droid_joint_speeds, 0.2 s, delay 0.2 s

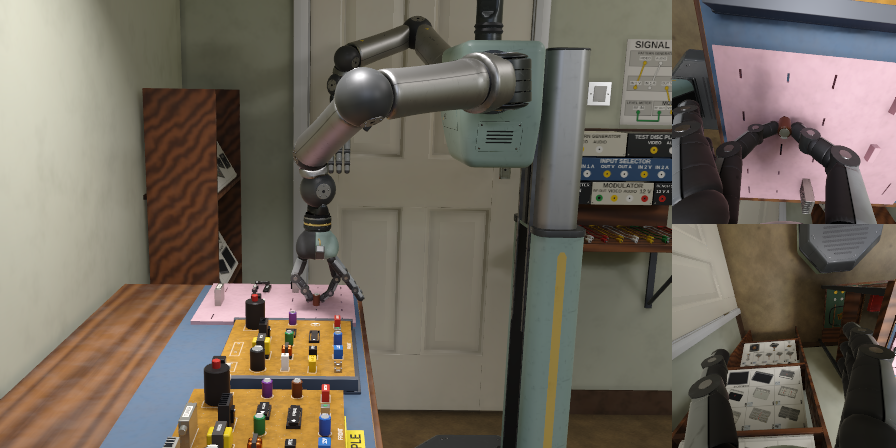R joints -17 119 14 128 -69 18 49, 391 -396 1023, 0 0 -100, 0 100 0, 126, tips 0 -75 145, 23 74 147, 0 74 147, -23 74 147. L joints 86 40 -114 111 -66 -12 -20, 440 191 802, 0 0 -100, 100 1 0, 10, tips 0 16 144, 23 -94 136, 0 -12 146, -23 -92 138. Torso joints 746. Base. Camera 410 1599 1237, -1 -98 -19, -100 0 1

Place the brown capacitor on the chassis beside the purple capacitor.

[0.00, 0.00, 0.00, -0.01, 0.00, 0.00, -0.01, 0.00, 0.000, 0.000, 0.000, 0.000, 0.000, 0.000, 0.000, 0.000, 0.000, 0.000, 0.000, 0.000, 0.21, 0.65, 0.00, 0.11, -0.13, 0.19, -0.53, 1.00, 0.000, 0.000, 0.000, 0.000, 0.016, 0.012, 0.000, 0.000, 0.000, 0.000, 0.000, 0.000, -0.002, 0.000, 0.000, 0.00]
